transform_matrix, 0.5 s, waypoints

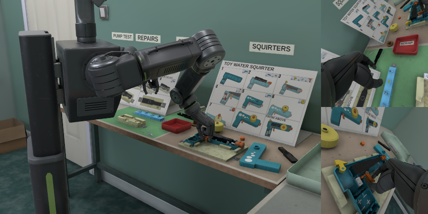R 480 -47 833, 0 0 -100, 76 -65 0, 4, tips 12 28 103, 13 53 105, 6 37 59, -9 34 54, -19 34 48. L 395 338 937, 0 0 -100, -97 25 0, 20, tips 13 -17 104, 13 -62 105, 5 -37 62, -8 -34 55, -18 -33 50. Base. Camera -129 -1103 1323, 35 89 -29, 93 -37 -1
right matrix: 0.655 0.756 0.002 0.480 0.756 -0.655 0.000 -0.047 0.002 0.002 -1.000 0.833; gripper: 0.004; thumb: 0.012 0.028 0.103; index: 0.013 0.053 0.105; middle: 0.006 0.037 0.059; ring: -0.009 0.034 0.054; little: -0.019 0.034 0.048
left matrix: -0.252 -0.968 -0.002 0.395 -0.968 0.252 0.002 0.338 -0.001 0.003 -1.000 0.937; gripper: 0.020; thumb: 0.013 -0.017 0.104; index: 0.013 -0.062 0.105; middle: 0.005 -0.037 0.062; ring: -0.008 -0.034 0.055; little: -0.018 -0.033 0.050
base: 0.000 0.000 0.000

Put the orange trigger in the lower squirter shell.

right matrix: 0.655 0.756 0.002 0.479 0.756 -0.655 0.000 -0.045 0.001 0.001 -1.000 0.855; gripper: 0.012; thumb: 0.013 0.020 0.105; index: 0.012 0.053 0.105; middle: 0.006 0.036 0.063; ring: -0.009 0.034 0.055; little: -0.018 0.033 0.050
left matrix: -0.252 -0.968 -0.001 0.395 -0.968 0.252 -0.002 0.338 0.002 0.000 -1.000 0.937; index: 0.013 -0.061 0.105; little: -0.018 -0.033 0.048
